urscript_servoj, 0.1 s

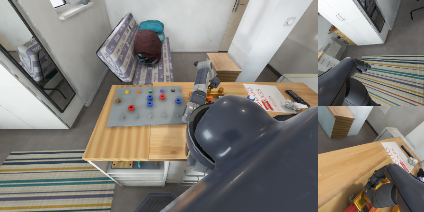R joints 56 55 10 45 -36 -74 48, 318 -786 985, 0 -1 -100, -34 -94 1, 0, tips 26 51 117, 23 58 123, 7 64 125, -10 43 56, -22 42 51. L joints 89 54 -77 120 50 -81 17, 422 326 1066, 0 0 -100, -100 0 0, 96, tips 15 12 123, 21 -106 124, 4 -106 125, -13 -107 122, -28 -104 102. Torso joints 690. Base. Head -45 48. Camera 90 -62 1549, 47 -47 -75, -71 -71 0
servoj([0.9849, 0.9657, 0.1821, 0.7883, -0.6212, -1.2834, 0.8388]) # right
rq_move(255) # right
set_thumb([0.026, 0.051, 0.117]) # right
set_index([0.023, 0.058, 0.123]) # right
set_middle([0.007, 0.064, 0.125]) # right
set_ring([-0.010, 0.043, 0.056]) # right
set_little([-0.022, 0.042, 0.051]) # right
servoj([1.5610, 0.9386, -1.3460, 2.0916, 0.8756, -1.4221, 0.3038]) # left
rq_move(0) # left
set_thumb([0.015, 0.012, 0.123]) # left
set_index([0.021, -0.106, 0.124]) # left
set_middle([0.004, -0.106, 0.125]) # left
set_ring([-0.013, -0.107, 0.122]) # left
set_little([-0.028, -0.104, 0.102]) # left
set_torso([0.690])
set_base([0.000, 0.000, 0.0000])
set_head([-0.7840, 0.8369])

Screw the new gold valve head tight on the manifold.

servoj([0.9802, 0.9534, 0.1834, 0.8136, -0.6206, -1.3038, 0.8309]) # right
set_thumb([0.022, 0.057, 0.114]) # right
set_index([0.021, 0.050, 0.121]) # right
set_middle([0.006, 0.049, 0.118]) # right
set_ring([-0.011, 0.042, 0.056]) # right
set_little([-0.021, 0.042, 0.051]) # right
servoj([1.5681, 0.9366, -1.3463, 2.0895, 0.8796, -1.4186, 0.2964]) # left
set_base([0.000, 0.000, 0.0003])
set_head([-0.7830, 0.8366])
